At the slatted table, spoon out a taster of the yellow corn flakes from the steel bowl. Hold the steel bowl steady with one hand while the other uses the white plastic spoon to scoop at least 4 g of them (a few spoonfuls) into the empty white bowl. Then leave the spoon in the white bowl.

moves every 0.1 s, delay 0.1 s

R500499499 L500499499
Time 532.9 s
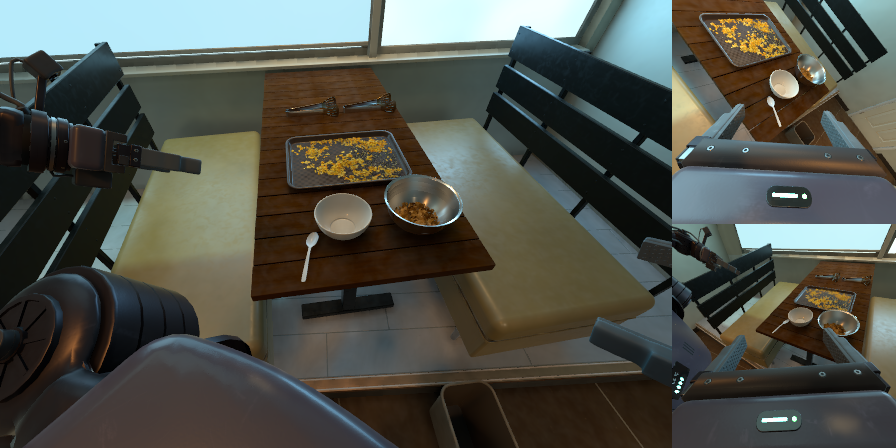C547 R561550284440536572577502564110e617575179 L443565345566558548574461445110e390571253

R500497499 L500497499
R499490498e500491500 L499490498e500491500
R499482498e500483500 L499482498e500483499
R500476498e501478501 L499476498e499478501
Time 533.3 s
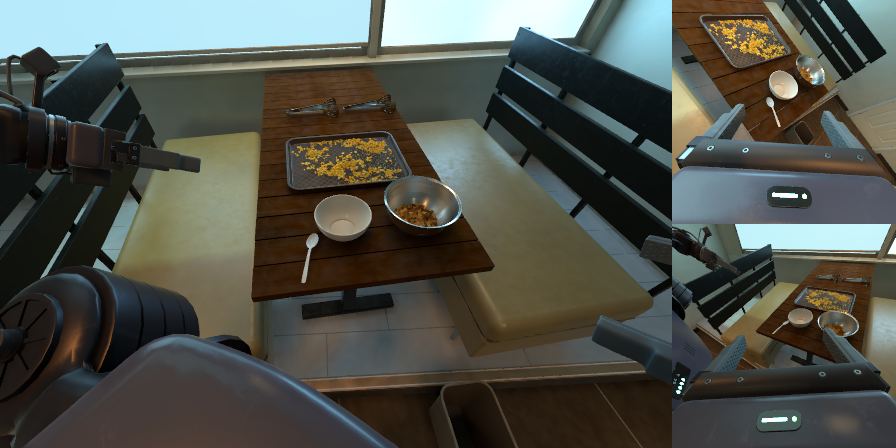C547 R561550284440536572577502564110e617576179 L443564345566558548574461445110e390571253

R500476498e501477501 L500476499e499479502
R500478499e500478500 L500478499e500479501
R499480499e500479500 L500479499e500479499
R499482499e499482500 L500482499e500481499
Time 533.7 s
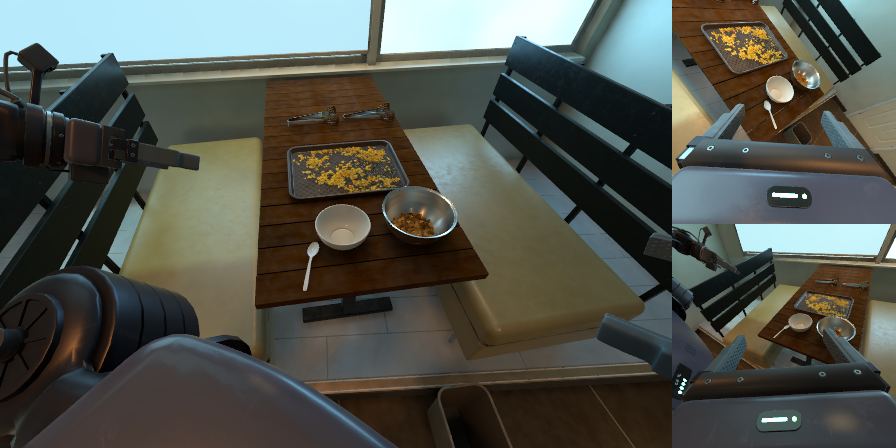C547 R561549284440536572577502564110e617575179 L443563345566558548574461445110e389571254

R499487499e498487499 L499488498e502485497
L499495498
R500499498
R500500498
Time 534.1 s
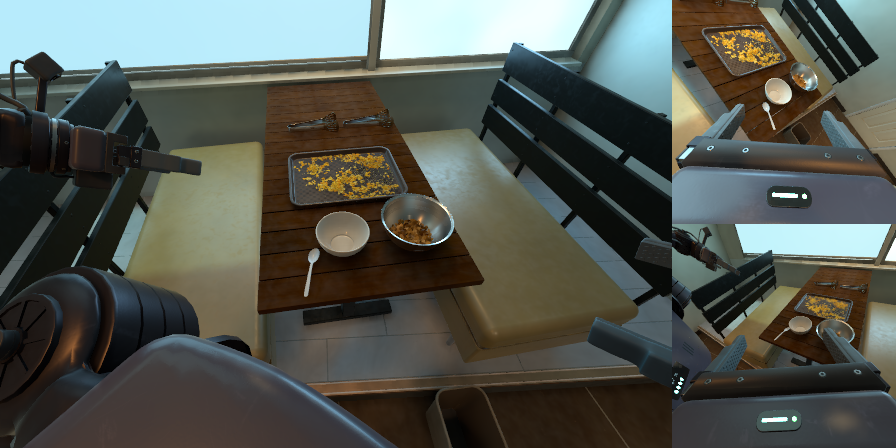C547 R561551284440536572577502564110e617575179 L443565345566558548574461445110e390571253

hold
hold
R502506507500502500497 L504505506501499500500
R504515517499504500489 L509513514501498501500
R506524530497507500500 L516521525501497501500
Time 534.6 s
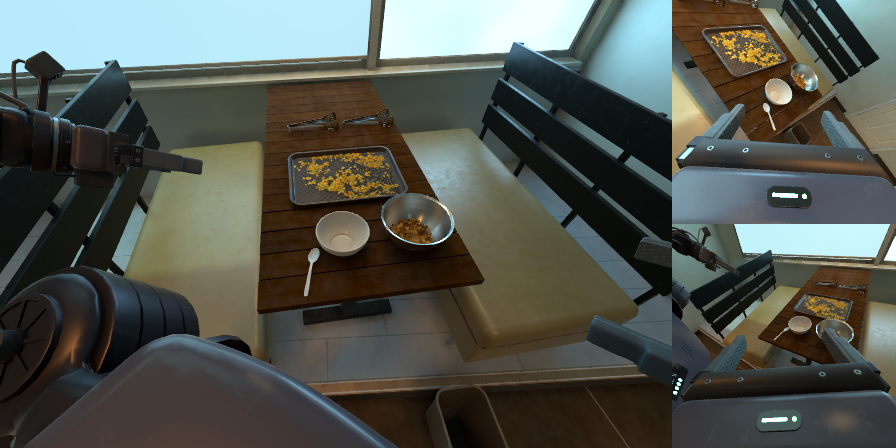C547 R561552286441536572578502563110e617575179 L444566346565558549575462446110e390571254

R508531539497509500488 L521528533502496501500
R509536544497510500500 L523533537502494502500e498506519
R509538545496511501492 L524535537503494502494e498505521
R509537545496511500500 L525538531503493502500e499504517
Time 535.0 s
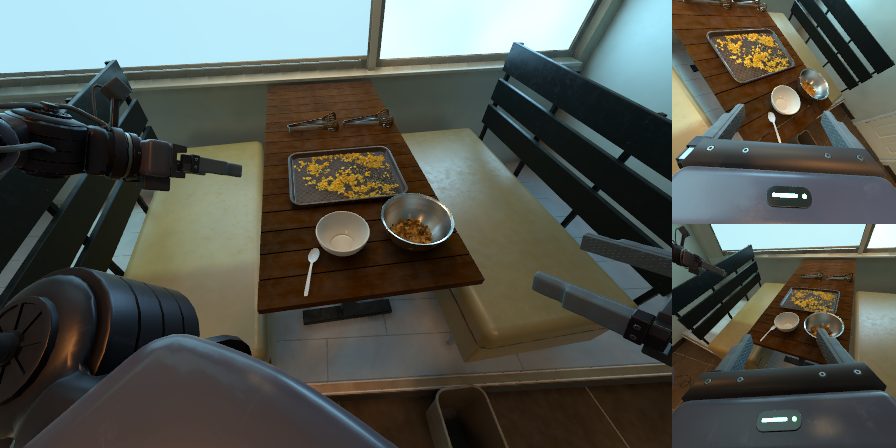C547 R565565302450539577585505553091e619577188 L452578360561558554579464450110e389573260

R509537543496511500492 L525542522504492502482e501505511
R509537542496512500500 L525545511504491503500e501507503
R510537543497512500493 L524547502504491503470e502505500
R510537544497511500500 L523548493505491503500e497490495
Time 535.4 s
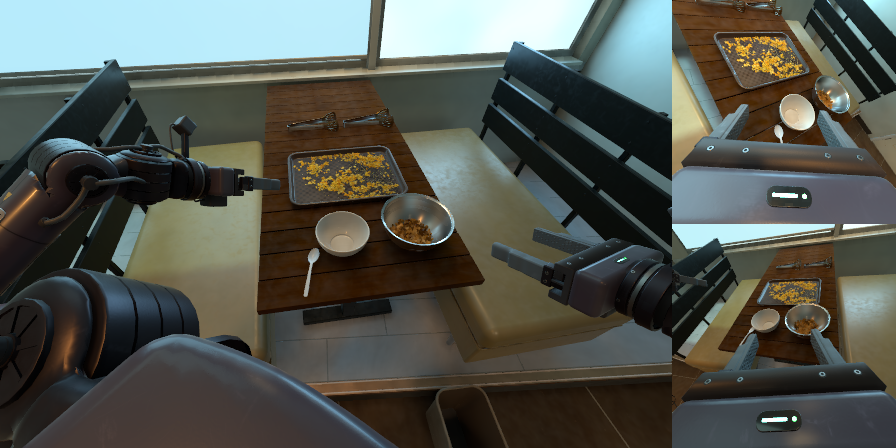C547 R569582322463544582592508537075e617585203 L464597370552557563585469457092e389575265

R510537543496511500492 L521548485505490503482e493474500
R509534540497510500500 L517543480504490503500e492473509
R508531536497509500500 L513539478504492503500
R507526529498508501492 L510532480503493503483e497491527
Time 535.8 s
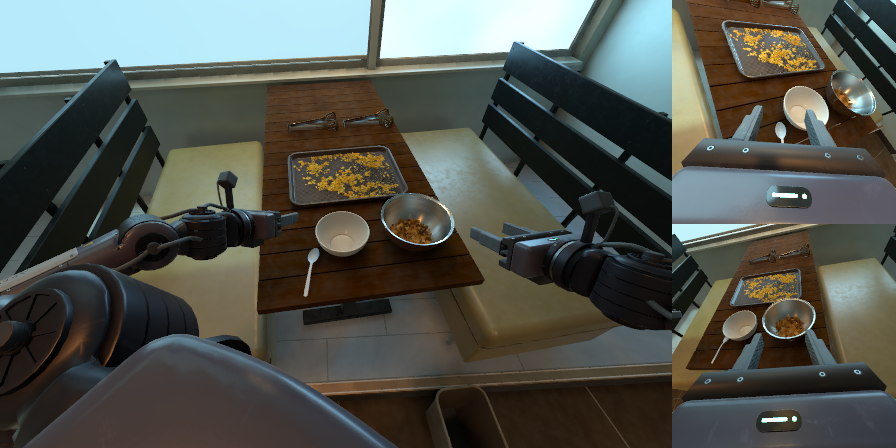C547 R573598341476549584597510522060e612592217 L473618366540555573592476468060e387567266

R505517521499506501500 L506521486502495502500e497469559
R504513515499505500500 L504516489502496501500e505458581
R503511514499504500500 L506515491502497500500e517472581
R503511513499504500500 L507514491501497500500e526491571
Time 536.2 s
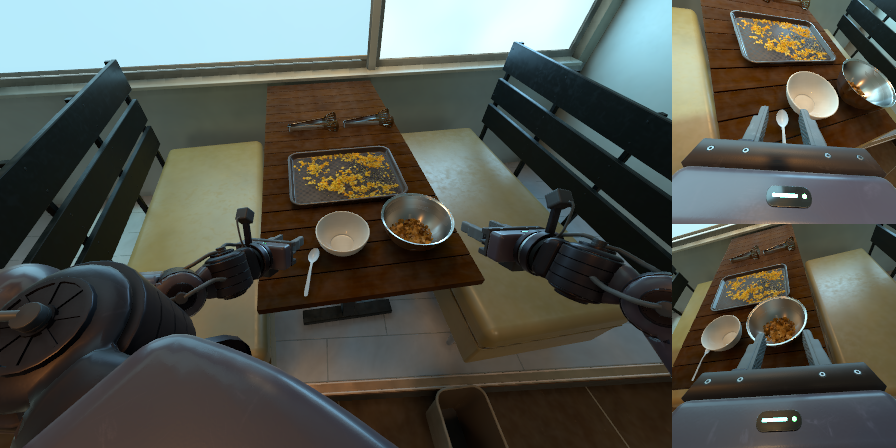C547 R576608352484552584599511512052e608595224 L476629359532554578595480475043e387556288

R504511512499504500500 L507512491502496501500e531503564
R504510510499503500492 L505510491502496501486e532509553
R502507508500502500500 L504508493
R501504506500502500500 L503504495501498500500
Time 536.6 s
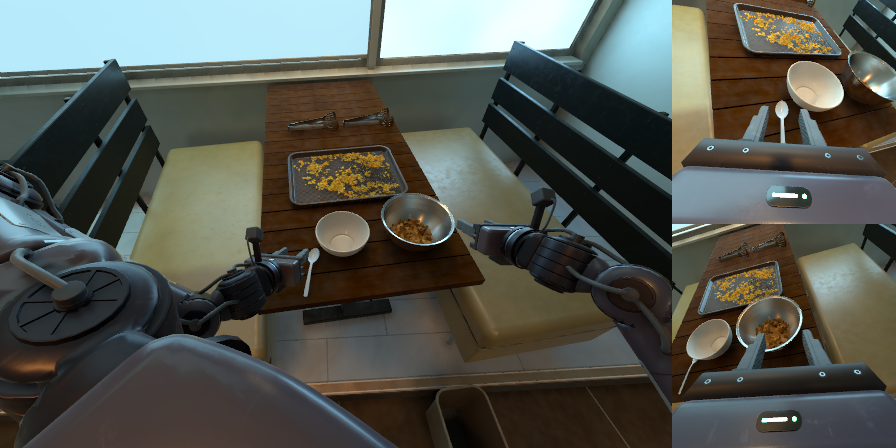C547 R577613358488553584599511507052e605596228 L479636355528553580596482479043e399555314

R501505504 L502504494501498500500
R502505505500502500500 L502505495
R502505506499502500500 L503505496501499501500
R502505506499502500500 L503505495501499501500e516514512
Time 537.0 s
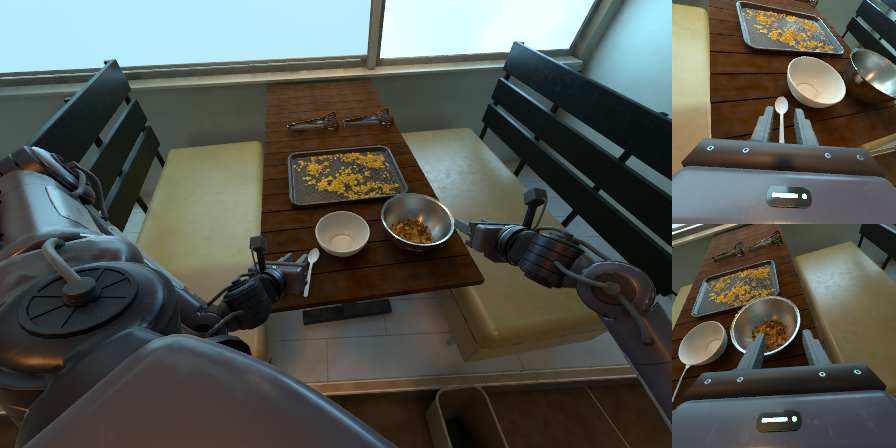C547 R577616361491554584599511504051e604596231 L480639354526553581596482481029e406559323

R502505505 L504505495501499500500e509517504
R501505505500502500500 L503505494501499500500e504518499
R501504505500502500500 L502505494501498500500e500518496
R501504505499502500500 L504505494e498519492
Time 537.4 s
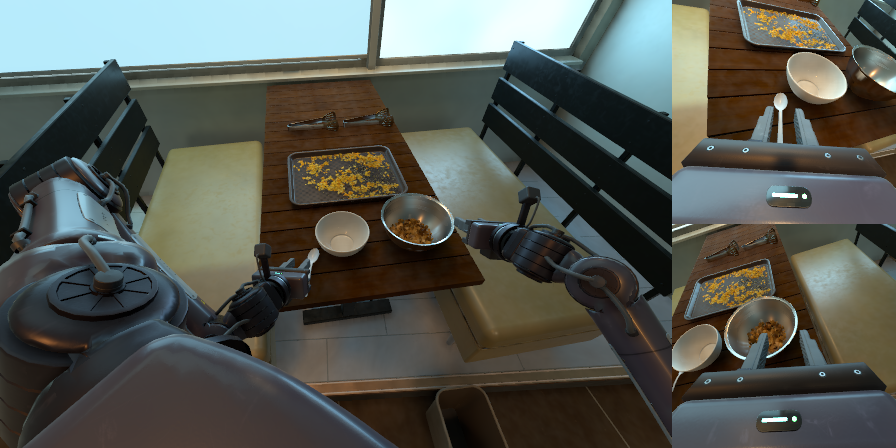C547 R578618365493555584599511501044e602596233 L481641352524552582597483482029e410566325

R502505505 L504506494e495519487
R502506506500502500493 L502505495501499501495e492519484
R503511512499503500500 L501506494501498501500e492522481
R505518520498505501500 L502507494501498501500e493524479
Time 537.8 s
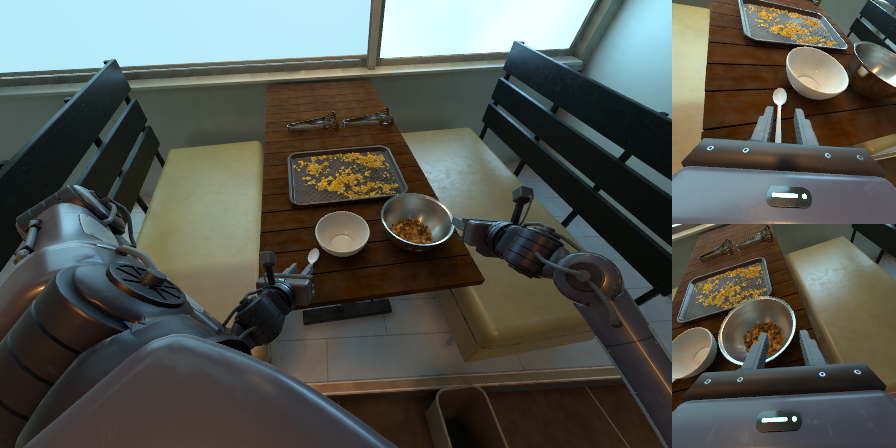C547 R579621368495555583599511498044e600597236 L482644350523551583597483484029e408575320

R506521524498506501496 L502507495501498501500e495522480
R505517520499505500500 L500504496e497513487
R503512513499504500500
R502505505 L501499498
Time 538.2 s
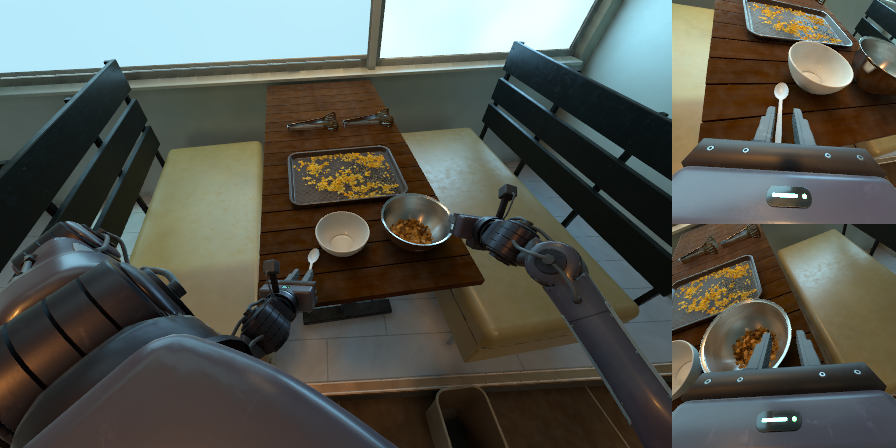C547 R581630378501558582599512491035e595596244 L483647349519551584598485486024e406583312

hold
hold
hold
hold
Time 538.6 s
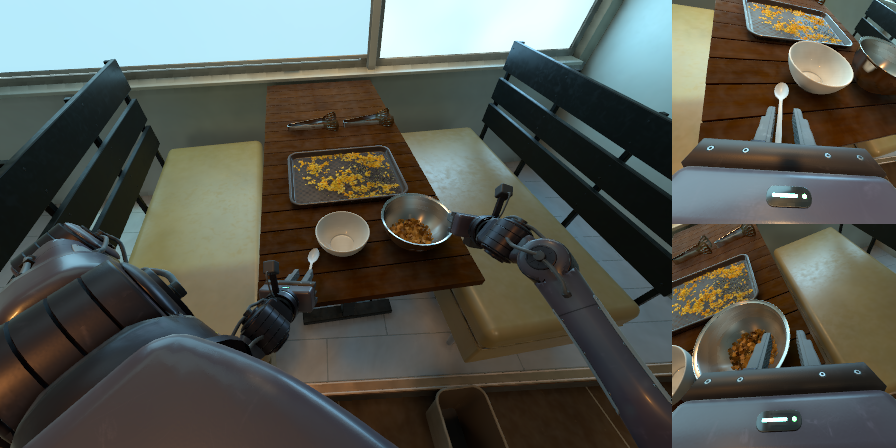C547 R581631379502558581599512489035e593595246 L483647349520551584598485486024e406583312

R500499499
L500499498
L500498497
hold
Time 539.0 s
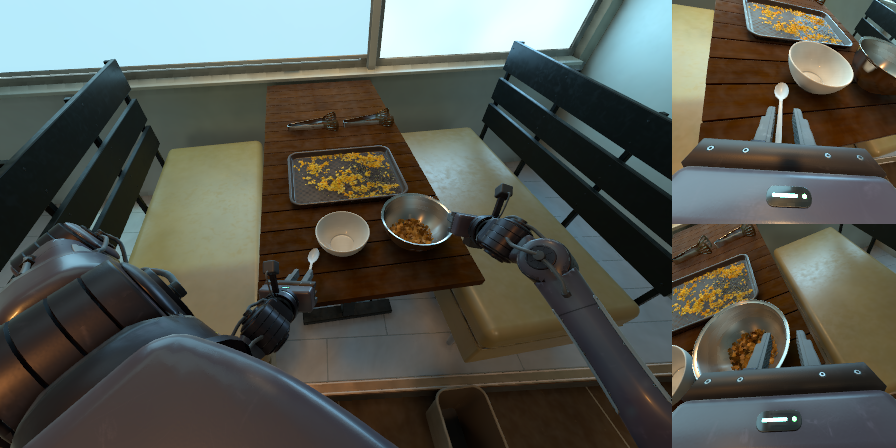C547 R581631380502558581599512489035e593595246 L483647348520551584598485486024e406583312

hold
hold
R501507503 L502507501500500500497
R502515508 L503514503e500507494
R502519512500501499500 L503516505e498508490
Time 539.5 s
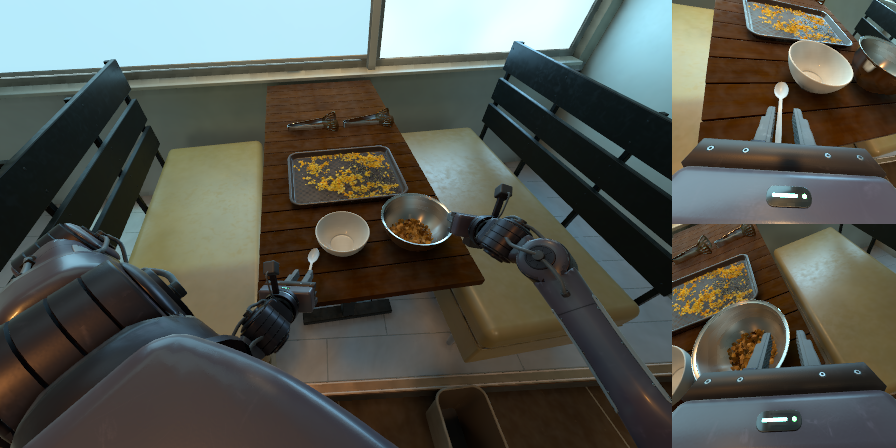C547 R582632380502558581599512489035e593595247 L483648349520551584598485486024e406584312

R501518513 L502516504e499508491
R500514512 L501514502500500500495
R501510511 L501511499
R501507510 L501505498
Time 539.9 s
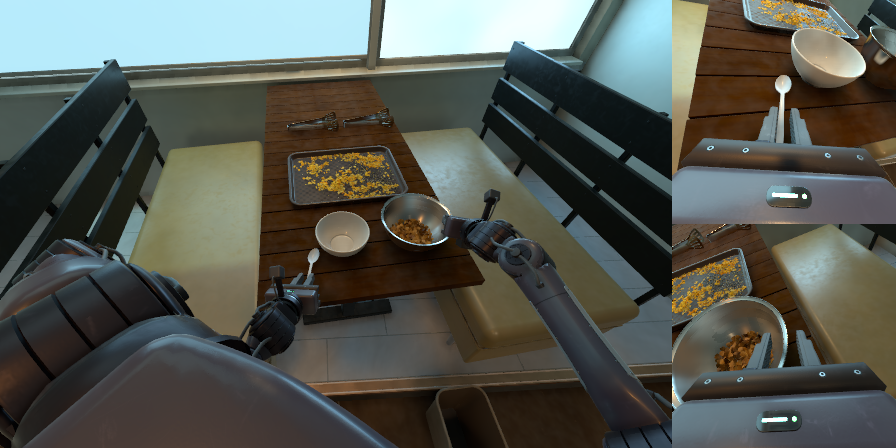C547 R582641386504559581599511488035e587594253 L484656351520551584598485486017e406588308

R501506508
R500503504
hold
hold
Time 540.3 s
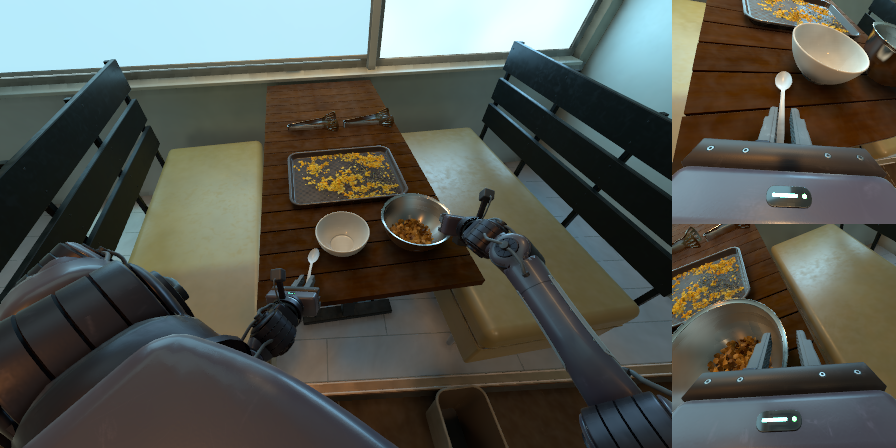C547 R583644391504558581599511488035e583591258 L484657351520551584598485486017e406589307

R500499497500500500465
hold
hold
hold
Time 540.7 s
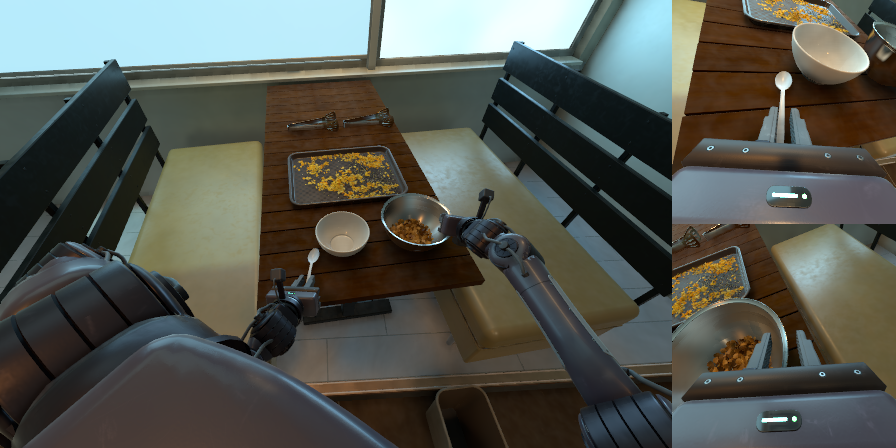C547 R582644391504558581599511488035e582591258 L484657351520551584598485486017e406589308

R500498498
hold
R502500498500500500500
R501500498
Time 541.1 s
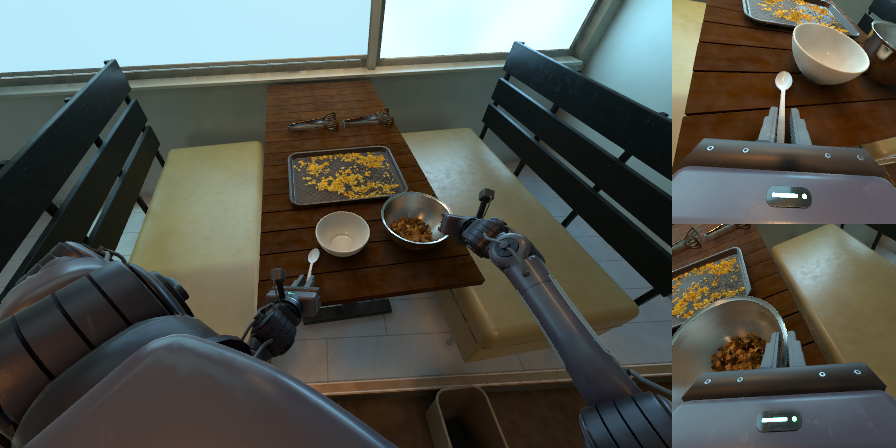C547 R582644391503558581599511488010e583591258 L484657351520551584598485486017e406589308

hold
hold
hold
hold
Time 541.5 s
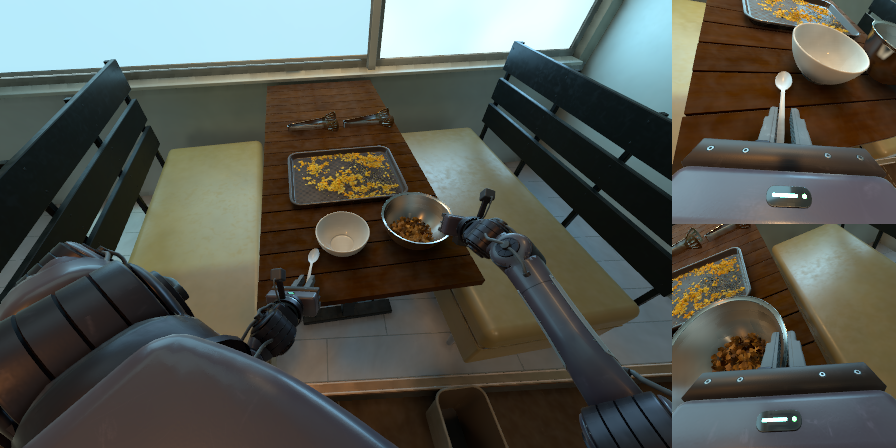C547 R582644391503558581599512488010e583591258 L484657351520551584598485486017e406589308

L500500499
L500502499
L500502499
L500502498
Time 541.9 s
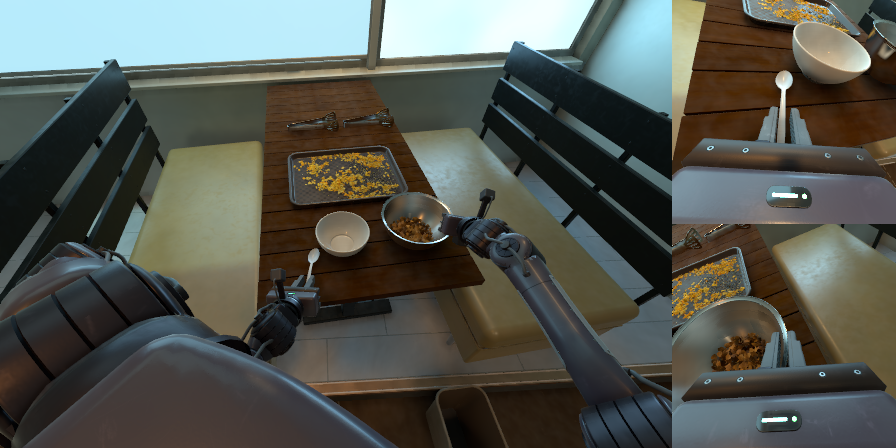C547 R582644391503558581599512488010e583591258 L484658351520551584598485486017e406589308

L501502498
L501502498
L500502498
L500502498
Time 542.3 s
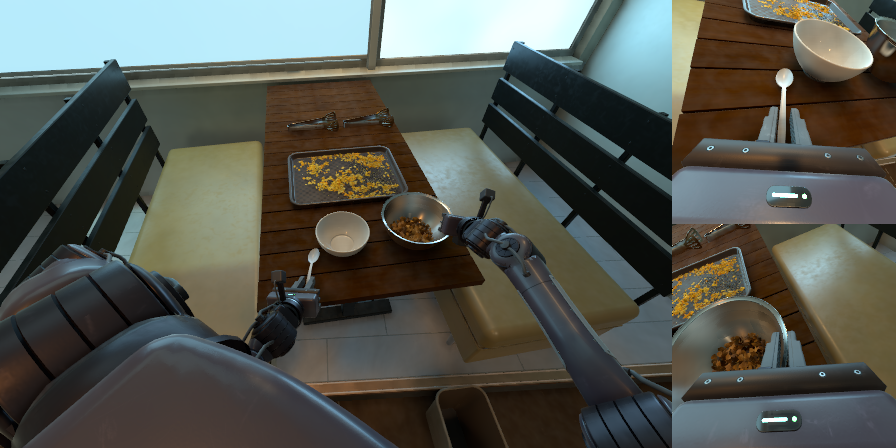C547 R582644391503558581599512488010e583591258 L484659351520551584598485486017e407590307

L500502499
L500502499
R500499498500500500500 L500499499
hold
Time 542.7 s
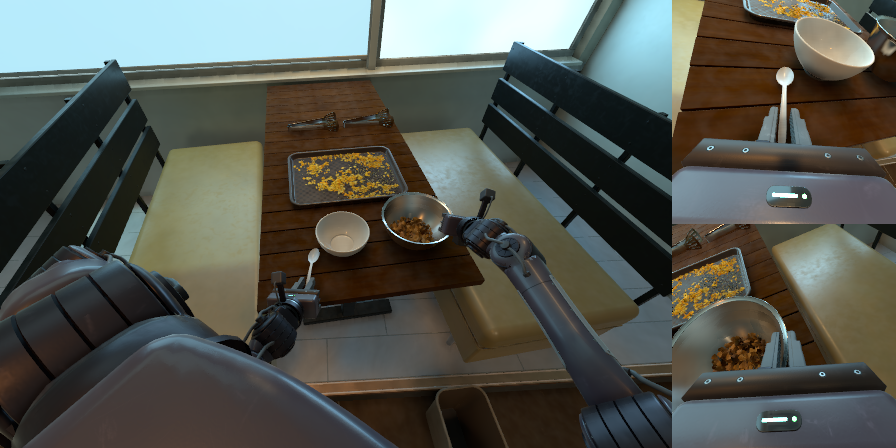C547 R583644391503558581599512488010e583591258 L484660351520551584598485486017e407590307

hold
hold
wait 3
L500500499500501500483
hold
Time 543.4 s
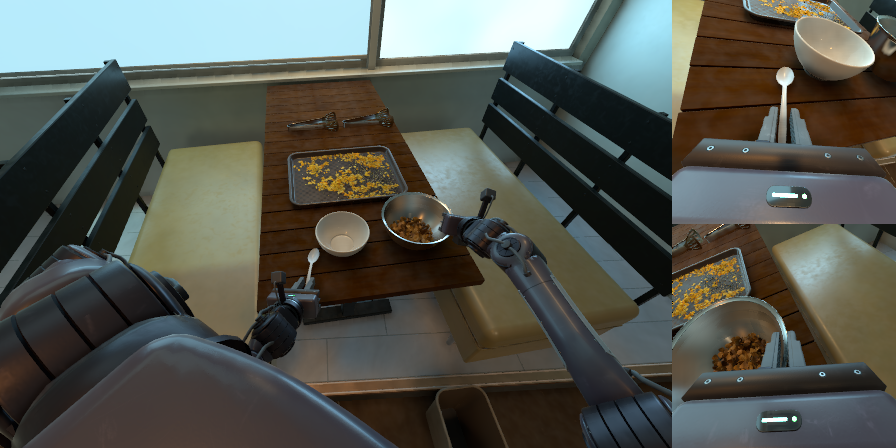C547 R582644391502558581598513488010e583591258 L484660351520551584598485486017e407590307

hold
hold
hold
L501499499
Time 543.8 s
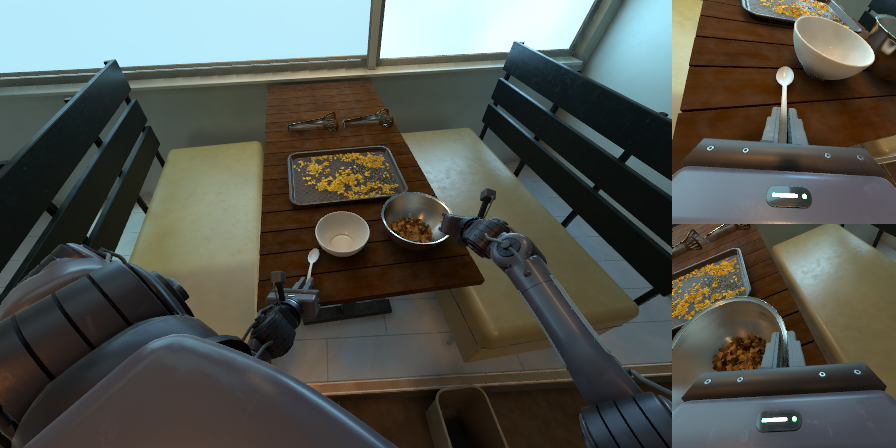C547 R582644391502558581598513488010e583591258 L484660351520551584598485485010e406589308

hold
hold
hold
L496491499
L492481499
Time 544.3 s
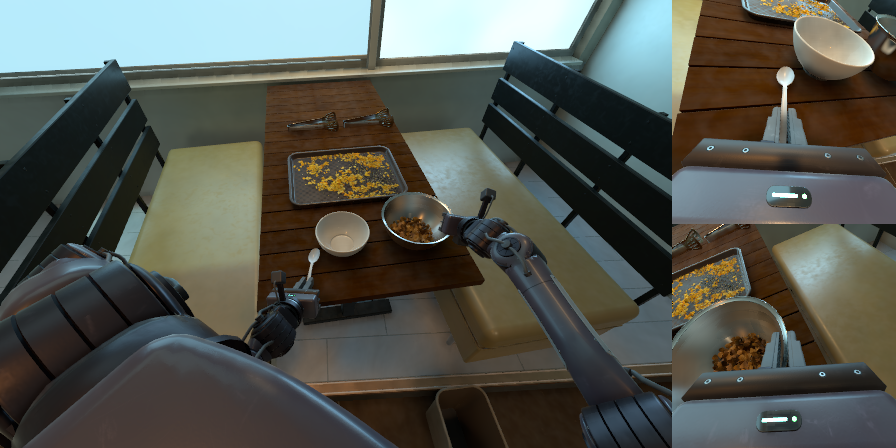C547 R582644391502558581598513488010e583591258 L484660351520551584598485485009e406589307

L493471499
L498462500
L503458501500501500500
L508459503500504501500
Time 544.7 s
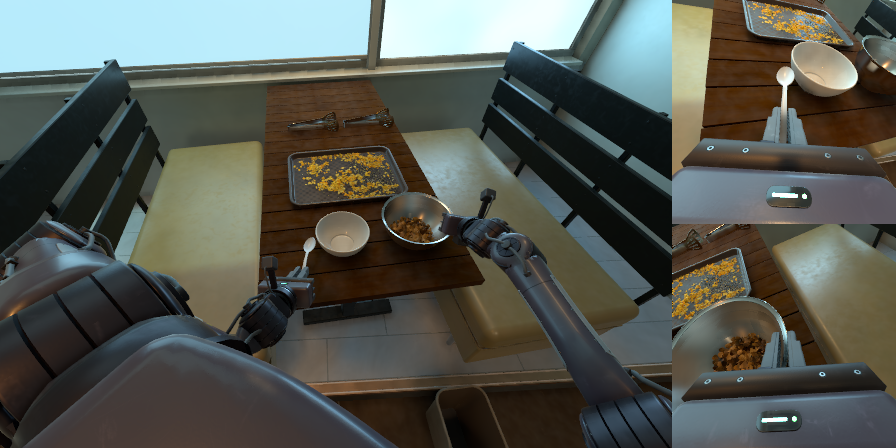C547 R583644391502558581598513488010e583591258 L482646351521551583598485485009e403580311

L517463507499510503500
L524468510498514504500
L525476509497514505500
L524483507497514505500
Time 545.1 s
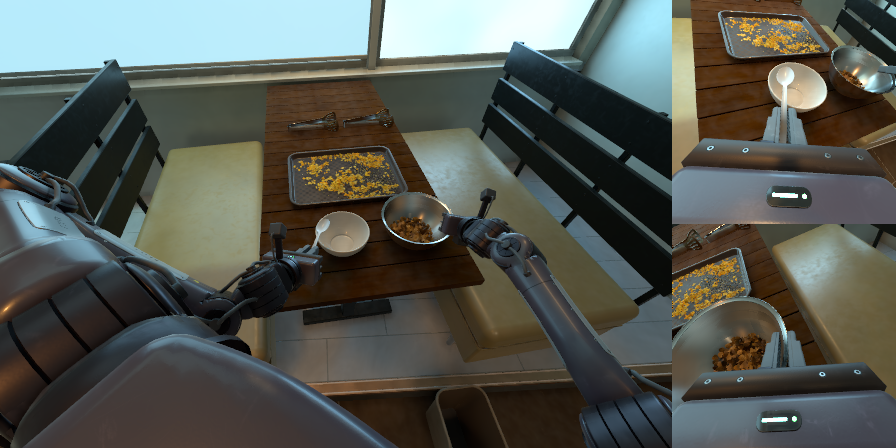C547 R583644391502558581598513488010e583591258 L490631355531554578595489470009e401561317

L523487508497515505500
L523490509497515505500
L524492511496515506500
L527493514496516506500
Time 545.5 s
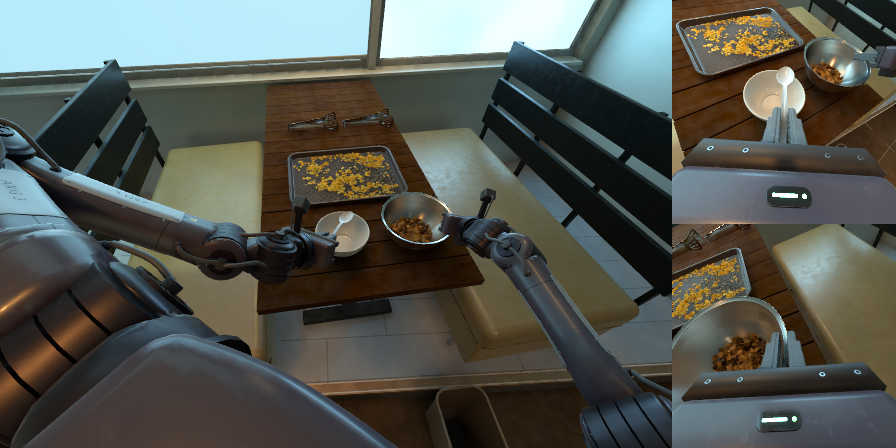C547 R582644391502558581598513488010e583591258 L501625360543560568587495450009e401543317

L528495516496516506500
L530498516496516506500
L532500516497516506500
L532501516497516506500
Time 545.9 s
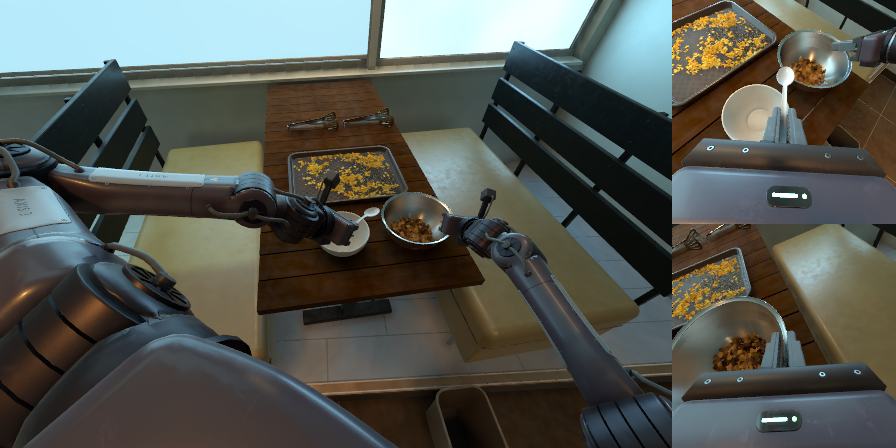C547 R582644391502558581598513488010e583591258 L514623368552568553572498431009e403554320

L532501517497516506500
L532501517497516506500
L532502516497517506500
L531501515497517506500
